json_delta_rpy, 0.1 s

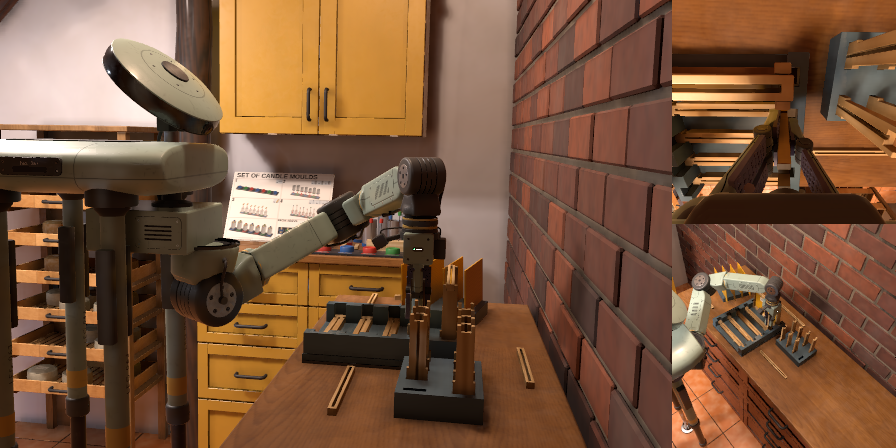R 644 -48 101, 0 0 -100, 0 -100 0, 9. Base. Camera 707 -1307 411, -17 98 -12, 99 17 2

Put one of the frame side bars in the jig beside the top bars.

{"arm": {"position": {"x": 0.0, "y": 0.0, "z": -2.1}, "grip": 0.00}}
